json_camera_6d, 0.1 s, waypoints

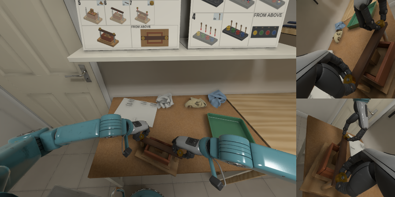R 145 244 445, 0 73 68, -75 -46 49, 20, tips 15 28 124, 24 63 125, 6 63 125. L -33 192 500, 0 73 69, -74 46 -49, 20, tips 16 -29 124, 24 -63 125, 6 -64 125. Base. Head 11 43. Camera 626, 0 -73 -68
{"right": {"position": [0.145, 0.244, 0.445], "rotation": [-0.667, 0.509, -0.545, -0.745, -0.457, 0.485], "gripper": 0.020, "thumb": [0.015, 0.028, 0.124], "index": [0.024, 0.063, 0.125], "middle": [0.006, 0.063, 0.125]}, "left": {"position": [-0.033, 0.192, 0.500], "rotation": [0.669, 0.510, -0.540, -0.743, 0.460, -0.486], "gripper": 0.020, "thumb": [0.016, -0.029, 0.124], "index": [0.024, -0.063, 0.125], "middle": [0.006, -0.064, 0.125]}, "base": [0.000, 0.000, 0.000], "head": [0.184, 0.753]}

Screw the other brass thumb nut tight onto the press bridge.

{"right": {"position": [0.152, 0.238, 0.451], "rotation": [-0.628, 0.532, -0.568, -0.778, -0.428, 0.459], "gripper": 0.005, "thumb": [0.017, 0.047, 0.118], "index": [0.022, 0.052, 0.122], "middle": [0.006, 0.055, 0.122]}, "left": {"position": [-0.031, 0.193, 0.498], "rotation": [0.708, 0.483, -0.515, -0.706, 0.485, -0.516], "gripper": 0.006, "thumb": [0.017, -0.041, 0.120], "index": [0.022, -0.056, 0.123], "middle": [0.006, -0.058, 0.123]}, "base": [0.000, 0.000, 0.000], "head": [0.184, 0.753]}
